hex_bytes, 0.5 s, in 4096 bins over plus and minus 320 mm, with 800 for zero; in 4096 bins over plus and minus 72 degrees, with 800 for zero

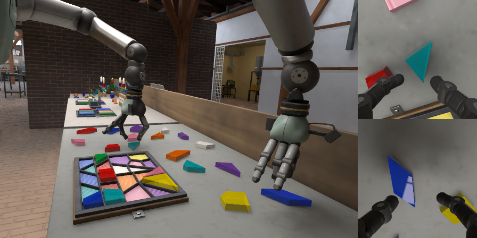R 262 223 511, -3 100 -3, -69 -4 -72, 52, tips 0 -36 145, 23 102 129, 0 34 147, -23 102 129. L -169 244 865, -3 100 0, 100 3 -8, 35, tips 0 27 145, 23 -103 129, 0 -26 147, -23 -103 129. Base. Camera 298, 1 19 98, 100 -5 0

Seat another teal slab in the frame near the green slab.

80080080080080080095180080080080080080080080080080080080083C7FC8378107E7646A5B800800800800800800800800800800800800800800800
